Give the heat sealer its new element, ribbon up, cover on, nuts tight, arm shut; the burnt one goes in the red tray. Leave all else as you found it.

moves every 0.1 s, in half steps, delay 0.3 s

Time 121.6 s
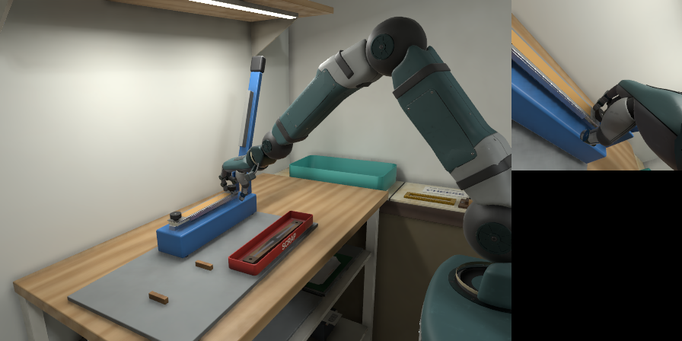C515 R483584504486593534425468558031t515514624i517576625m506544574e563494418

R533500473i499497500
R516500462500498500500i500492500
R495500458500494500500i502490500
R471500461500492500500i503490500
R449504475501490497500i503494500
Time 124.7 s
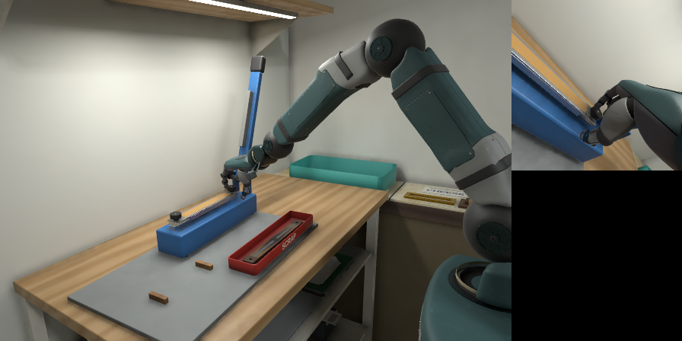C515 R485585506487593534426467559033t515514624i515581625m506544574e563494419

Ri500494500
R501500497500500500500i501493499
hold
Ri501494499
Ri502495500
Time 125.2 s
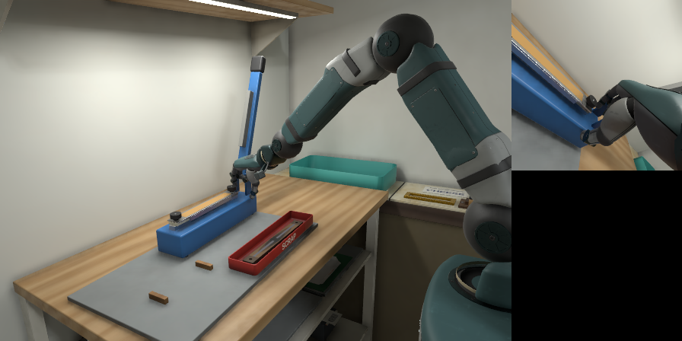C515 R490584506487593535428467561034t515514624i514583625m506544574e566492418

hold
R500500496
R502502487
R502502477500498500500
R501500471i502496501
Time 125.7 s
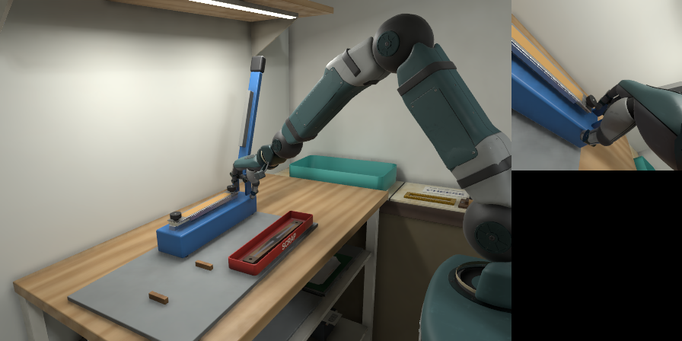C515 R490584506487593535428467561033t515514624i514579625m506544574e566492418

R496500470500496500500
R486502473499494498500
R479502478499494498500i502502500
R475500487500494500500i501504500
R474500495i500506500
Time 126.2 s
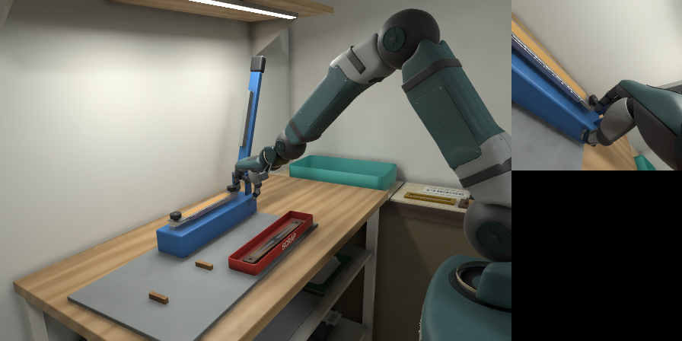C515 R492584502486593535428467560030t515514624i515574625m506544574e567491416

R475500506i500506500
R477500512500498500500i499508501
R483500518i499509501
R489498523500502500500i498509500
R500500526i498507500
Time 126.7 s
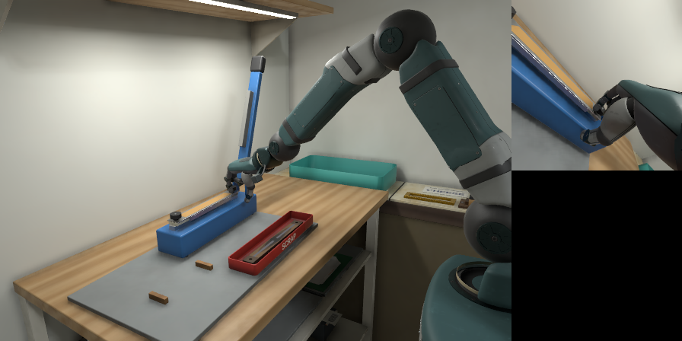C515 R486585499486593534425467558029t515514624i517573625m506544574e565492416

R507500526500504500500
R514500519500504500500i499499500
R518500515500504500500i500496500
R523500507
R525500499500502500500i500495499
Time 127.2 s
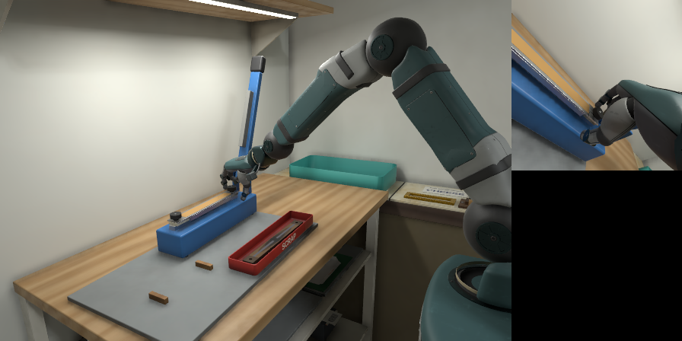C515 R484585505486593534426468558035t515514624i515584626m506544574e563494419

R524498490501502502500i500494499
R523498484i500491499
R519494481500500500500i501489500
R515488479i502488500
R504482483506492494500i503488500
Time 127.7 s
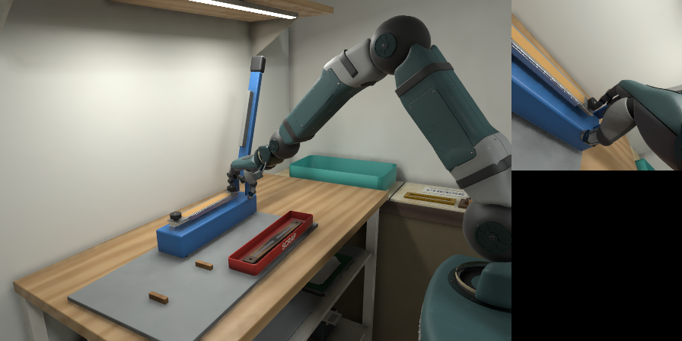C515 R489585506487593535427467561036t515514624i514586625m506544574e565493419

R492480495512486485500i501498500
R488484503516482481500i500503500
R486492504516480481500i499505500
R486498504517480482500
R486500504517482482500
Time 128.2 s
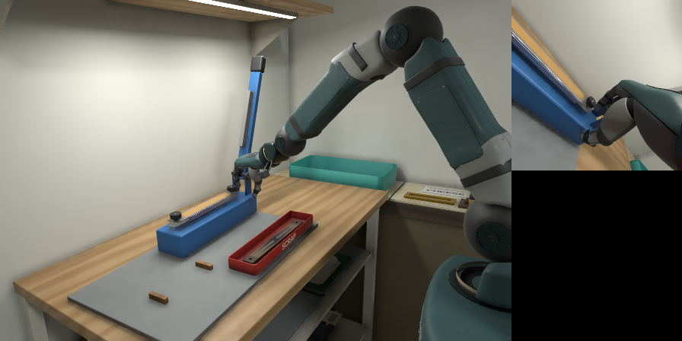C515 R492582503490592538423468556030t515514624i516574625m506544574e568490415

R485498502517482482500
R485498502517480482500
R485500502519480481500
R486500504517482482500
R485498502517482482500
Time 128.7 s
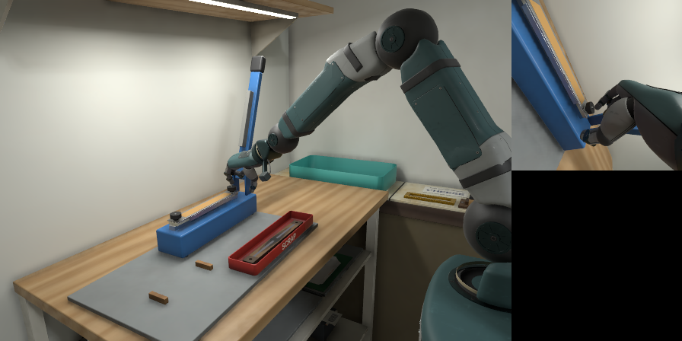C515 R488580504497586551410475537032t515514624i515579625m506544574e566491416

R485498502517482482500t500504500i500497500
R482502502519480481500t500506500i500495500
R479508504519480481500
R483514503517482482500i501498500
R489518502518484484500t501512498i502489498m500500498
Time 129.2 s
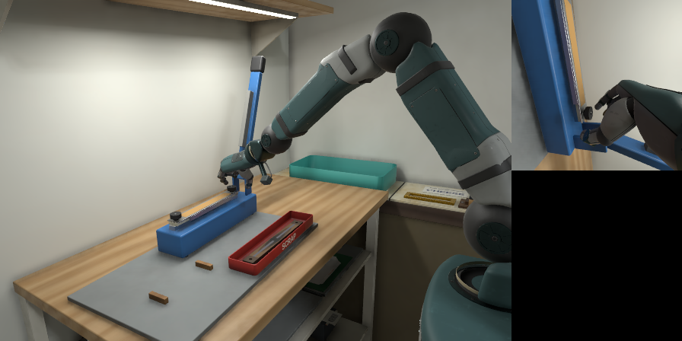C515 R485579506501577564403486518031t515514624i515578625m506544574e564492416

R496516500513488490500t500507500i500493500m500500501
Rt500510501i500490501m500500501
R498502501t500501501i500493501m500500501
R498500501500500500500t501506498i501494498m500500499
Rt502518493i503484493m500500497
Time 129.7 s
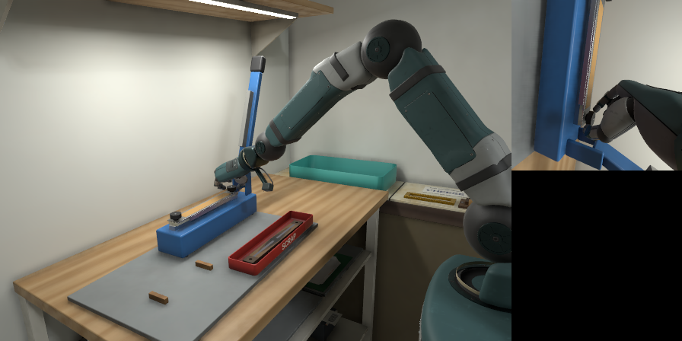C515 R481583507501566575400499501015t515526623i516568624m506544573e561495418

Rt503531487i504474488m500500497
Rt503531487i504473488m500500497
Rt503533487i505471487m500500497
Rm500500497
Rm500500497
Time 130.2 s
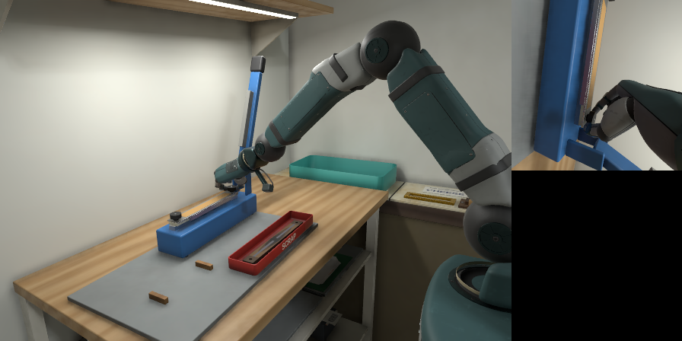C515 R481583507501566575400500501011t516528623i516564624m506544572e560495418

Rm500500497
R499498503491504501500
R498496504481510500500m500500497
R497496507473516502500
R497496507470520504500m500500497
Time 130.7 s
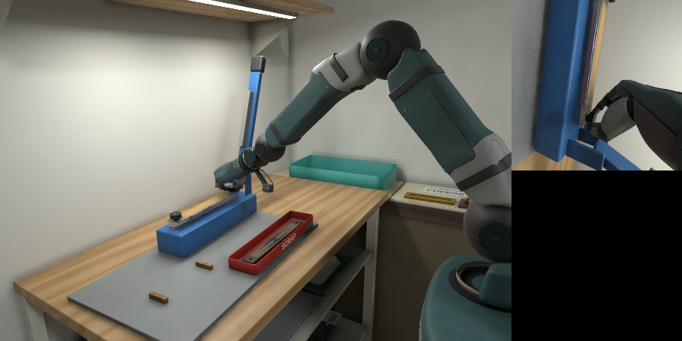C515 R481583507501566575400500501010t516529624i515564624m506544568e560495418

R498496508468522505500
R498496508470524504500
R499496510471524506500t504533486i505472488m500501499
R499496510471526506500
R501496509472528508500
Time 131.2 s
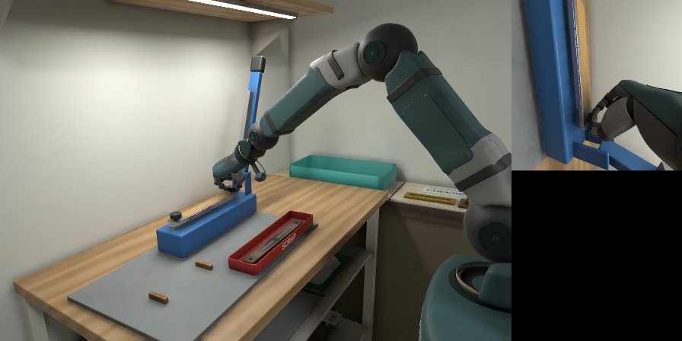C515 R481583507508581558401500514010t515529624i515563624m506544564e560496420

R501496509475528509500
R501498509476530510500
R502498511477530512500
R504498510480532513500t507533486
R504498510480532513500
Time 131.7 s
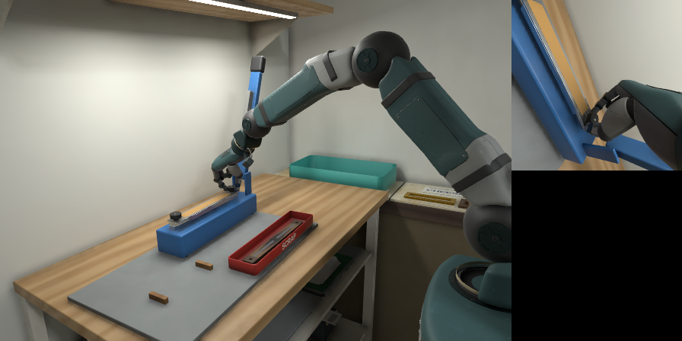C515 R481582507513593533407500536009t514529624i518562624m506545563e558499423

R505498509480532513500
R505498509481532514500
R506498510483532515500
R508498509484532517500t509533486i502474488
R508498509484534517500
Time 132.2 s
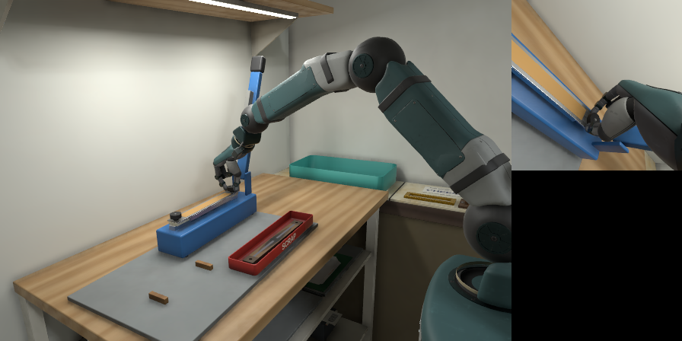C515 R480582507509599512420500560009t512529623i518561624m506545563e557501425

R508498509484534517500
R508498509487530517500t511532486
R509498506489528516500
R509498506493520511500
hold
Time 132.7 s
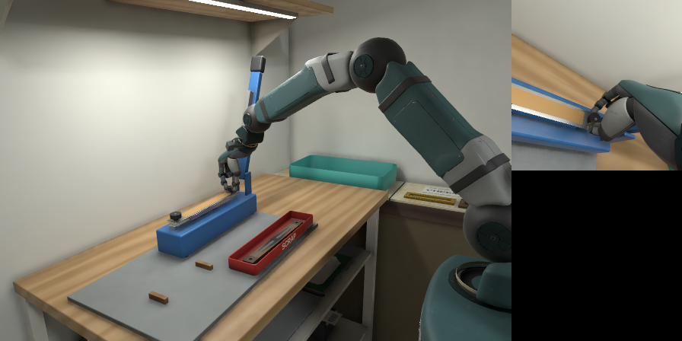C515 R480582507496600497440500580008t512530623i519562624m506545563e558501426

hold
Rt509527489i501476489
R506496506t504512497i500490497
Rt499499500i499501500
Rt498497500i498503500
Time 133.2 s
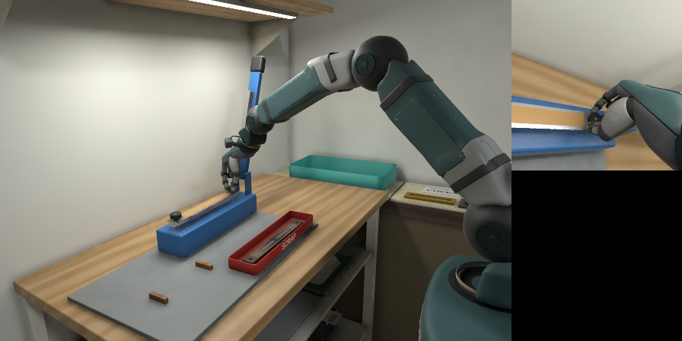C515 R480582507488599493450500587008t514530623i519562624m506545563e559500425

Rt499496500i499505500
R504494502t501491500i499509500m500499504
R498476492500500500500t502491501i498511501m500498507
R494454483501500502500t501491501i496511501m500498508
R507428484500506507500t501492500i497508500m500500506
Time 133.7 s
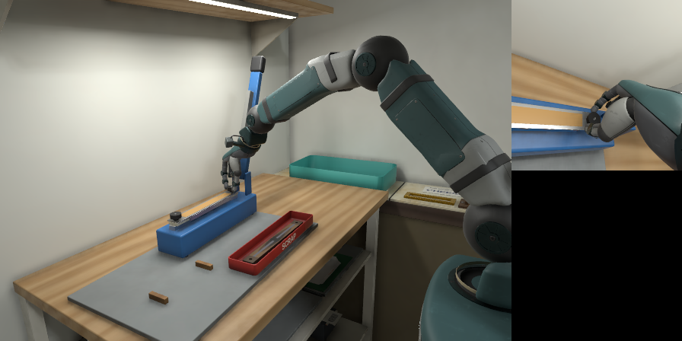C515 R481582508488599493451500587013t513527624i520566625m506545563e559500426

R526412489501514513500m500501505
R541400494500522519500i499502500
R549398496502526522500t500498500
R551398499501526525500
R552400501501528525500
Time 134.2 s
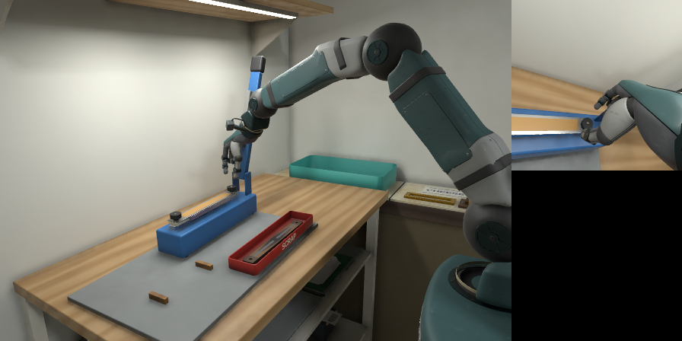C515 R482568505482598494455497589031t515515624i516579625m506543572e564494420

R553402510500532531500
R553406517501534537500
R548414525503536543500
R543422528503536547500
R539434533503534550500
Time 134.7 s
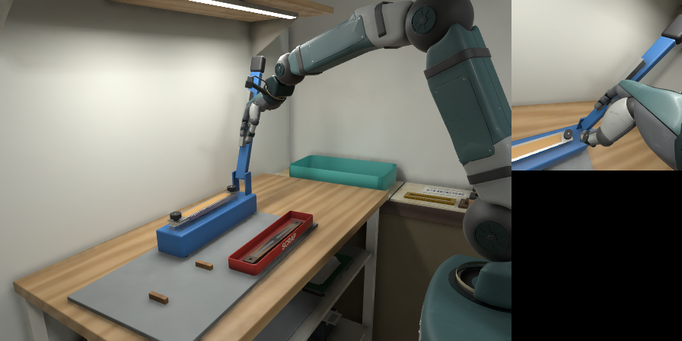C515 R494542505459591502480489597034t515513624i515580626m506544574e577484407

R534442536503532550500
R531448539502530553500
R528454542503526555500
R526458543504524556500
R523460545503522559500
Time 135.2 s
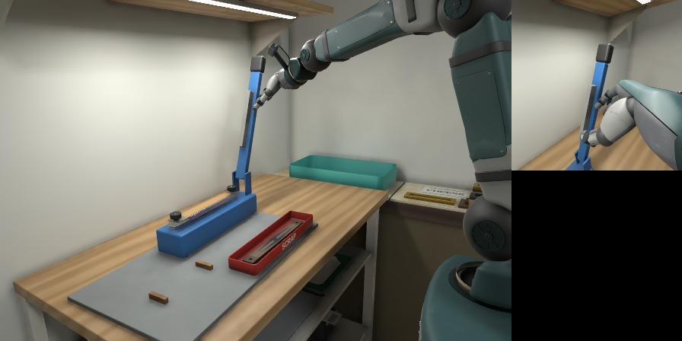C515 R504521513428566522517486598034t515513624i515580626m506544574e585480400

R523462545503518559500
R521462546505514558500
R521462546506512560500
R521464546505508558500
R518470536505504546500
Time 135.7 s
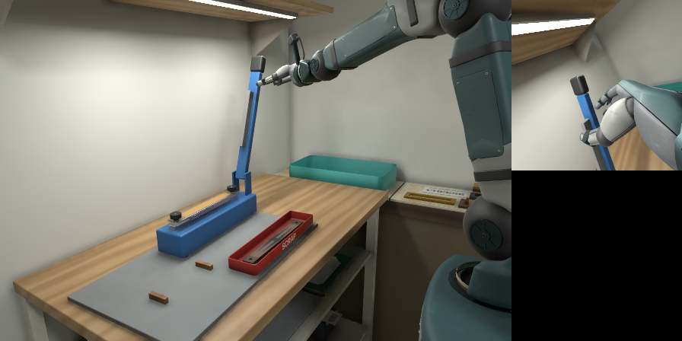C515 R509508525411523540541499591034t515513624i515580626m506544574e586481402

R512478528504502533500
R508490514502502518500
R504496507
hold
R500500500500500500500
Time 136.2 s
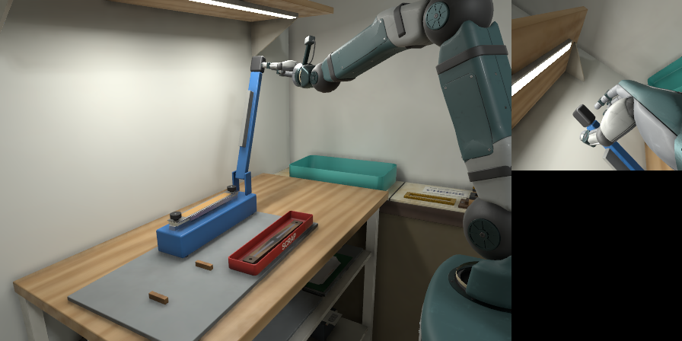C515 R513498535413482545543515589034t515513624i515580626m506544574e583483409

hold
hold
hold
R488498512
R474496523500498500500
R465496531
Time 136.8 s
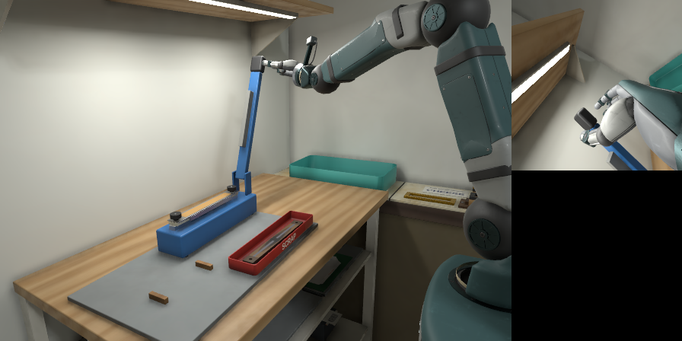C515 R514498536413479545543516589034t515513624i515580626m506544574e583484410

R464492534502498499500t501507501i500494500
R467492530502498499500t501513501i500488500
R472494524t500512500i500488500
R485498514t500512500i500487500
R496498505500500500500t500500499i500498499
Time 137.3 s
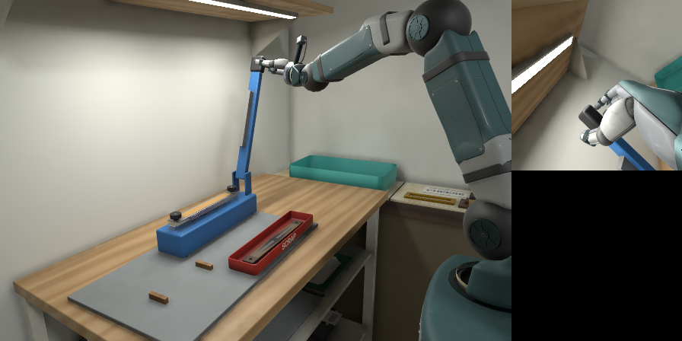C515 R507496542412480544541515590030t515516624i515577626m506544574e579487416

Rt500503499i501495498m500500499
Rt501507497i502490496m500500497
R496498498t501511497i502487496m500500497
Rm500500497
Rt500512497i501487497m500500497
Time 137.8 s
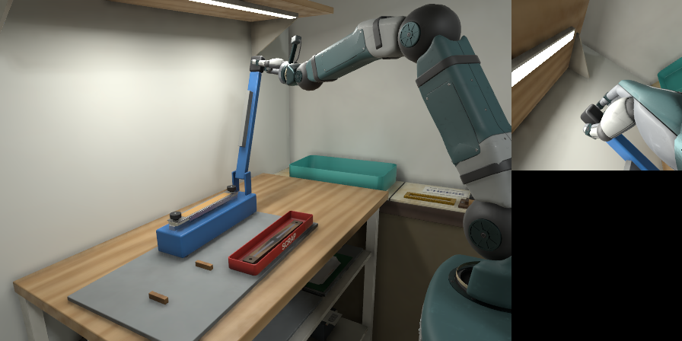C515 R504496545412480543541515590014t515526624i516568625m507544573e577489419

Rm500500497
R495498496502500499500m500500497
R486492481503498493500t501511497m500500497
R476484461506496487500
R460478435512492478500m500500497
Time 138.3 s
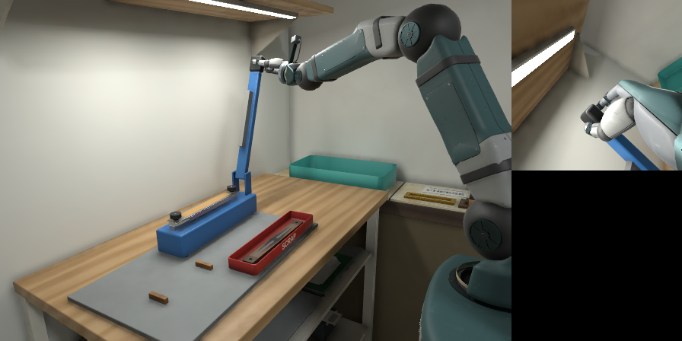C515 R504496545412480543541515590011t515528623i515565625m507544568e577489419

R447476418517490473500
R438480407517488471500
R436486403517486471500m500501499
R436494403520486471500
R436500403520484471500
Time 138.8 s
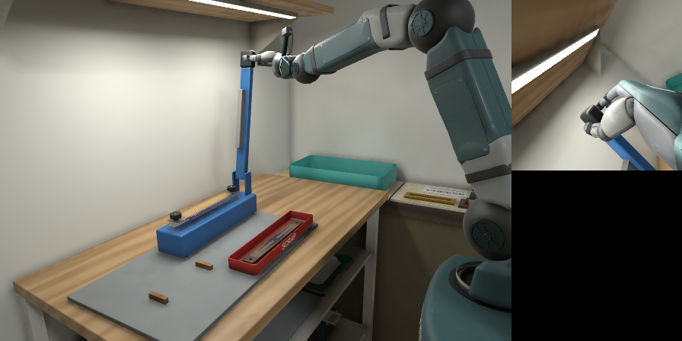C515 R496492531407491536537500593011t515528623i515565625m507544564e578485412

R435510402520484471500
R435516402521484473500
R436524403522484475500
R437532405522484475500
R437540405524484474500
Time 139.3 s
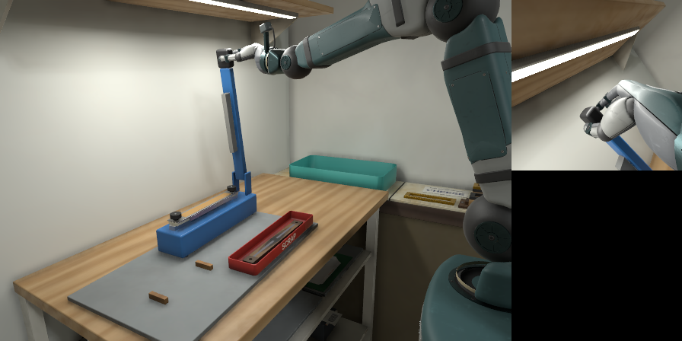C515 R481492506404510525522475594012t516527624i515565625m507545563e581481401

R438546407525484475500
R439554408525484475500
R441560412523484476500
R440568415526484477500t499515496i502488497
R441576416526484477500
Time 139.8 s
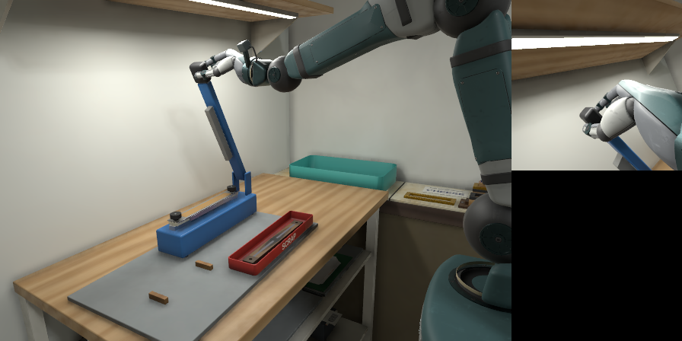C515 R467501484405526517502452588014t517525624i515565624m507545563e581480396

R444584420526484477500
R446588423526486477500
R449594428526486477500t497516496
R455598434527488479500
R458602439527488479500
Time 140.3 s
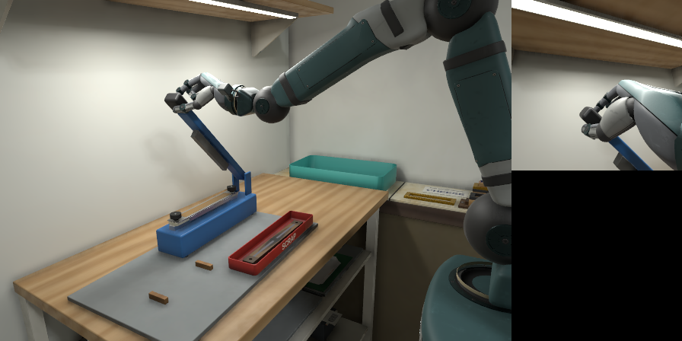C515 R455519465409539515483433572017t518523624i516566625m507545563e576481395

R462604446527490479500
R468608452527492479500
R471610457528492480500t496517496
R475612464528494480500
R480610472529496482500
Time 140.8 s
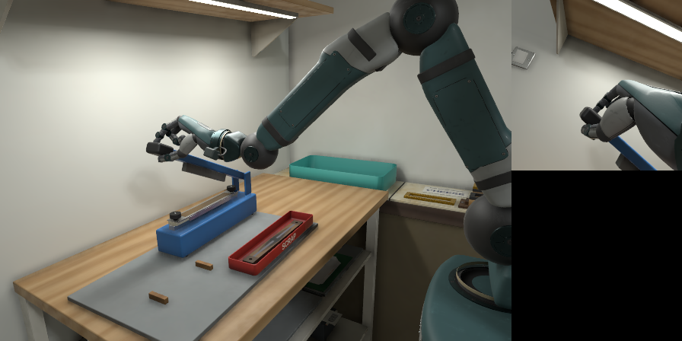C515 R447544452415549520466420550018t518523625i515566625m507545563e565486398

R485602479526496484500
R489590486522498486500
R490568492517498490500
R491552494513498490500
R491548496508500490500
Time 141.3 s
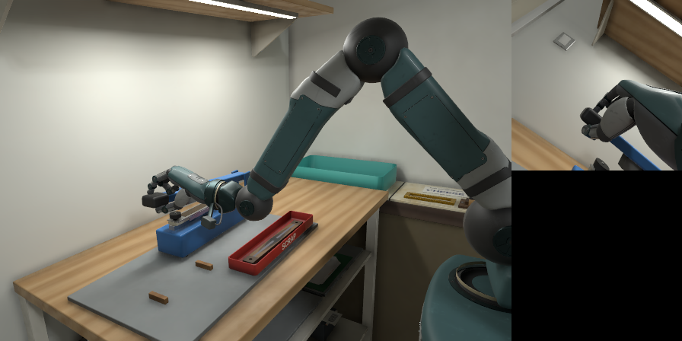C515 R443571445421553531454416527017t516523625i515566625m507545563e549495403

R489548497505500490500t501512497i503482496
R488538500
R488530500
hold
hold
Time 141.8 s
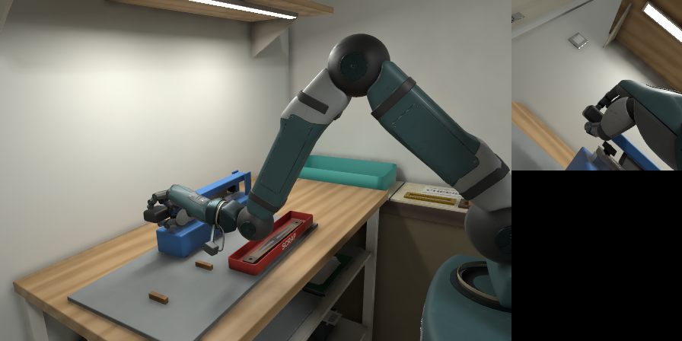C515 R444579444423552537451414517013t515531623i514574625m507545563e543501405

R487518501493500493500
R488508503491500494500t501506498i503483497
R488502503491500496500t500502500i501494500
R489498502491500496500t501500500i500502500
R491498501t501499500i500505500
R499498503t501498500i500506500
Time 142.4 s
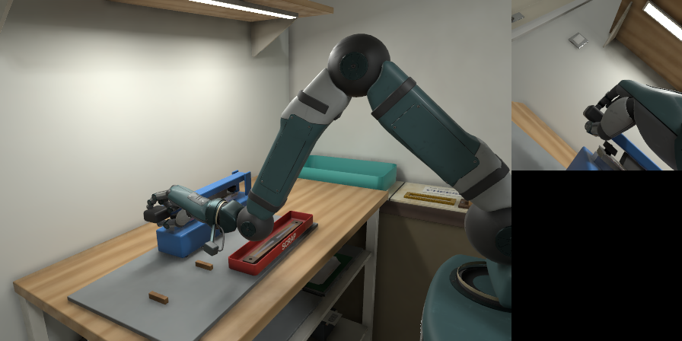C515 R443578444423552536451415518014t515530623i514574625m507545563e543501405

R517492497t500487500i500509500m500499505
R537484487t500484500i501506500m500498507
R556468477t500485500i501500500m500498508
R565458472t500494500m500500506
R555460475m499501504
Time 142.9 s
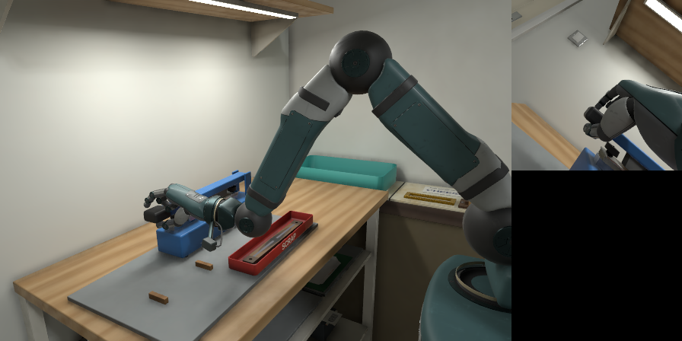C515 R443578444423555533450416522022t515525624i514580625m507545564e545499404

R537468484t500502501m499501503
R516484492500500500500
Rm500500501
R500500500
hold
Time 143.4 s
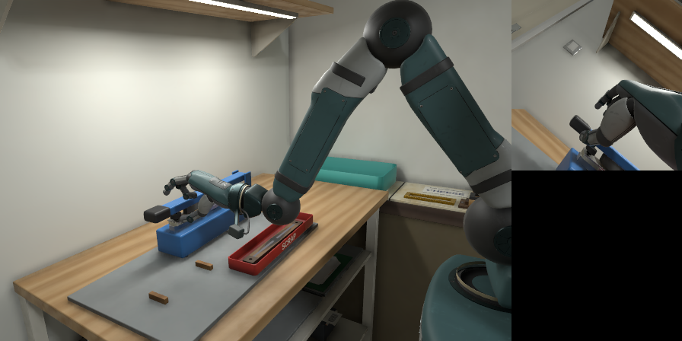C515 R457569438423555533450416522035t515512624i515581625m506544573e557490399

hold
R513480494t500487500i501512500
R526458489t500486500i501514500
R542438484i500512500
R546432483
R542438484
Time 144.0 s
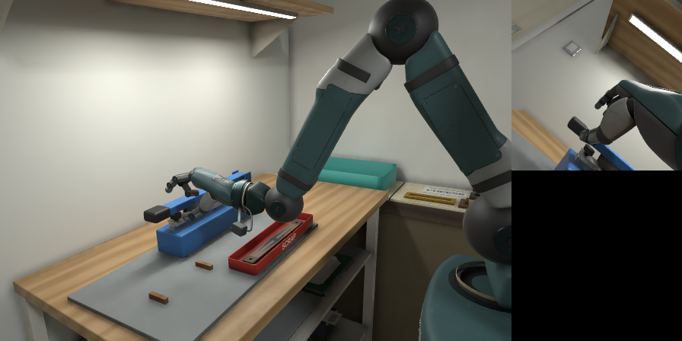C515 R458567437423555533450416522036t515512625i515582626m506544574e559488398

R532452487
R515474493
hold
R500500500
hold
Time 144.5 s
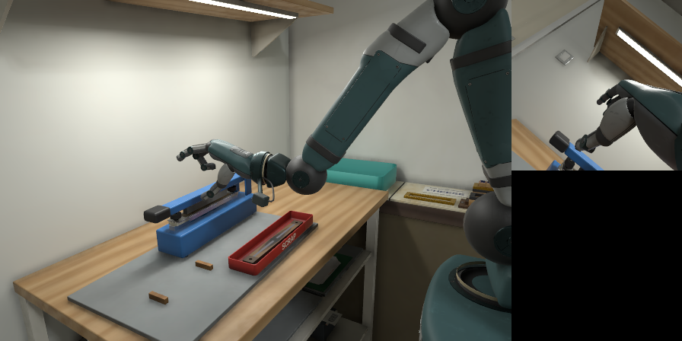C515 R469552433423555534450416522054t515500625i515594626m506544574e578480390

hold
hold
hold
hold
hold
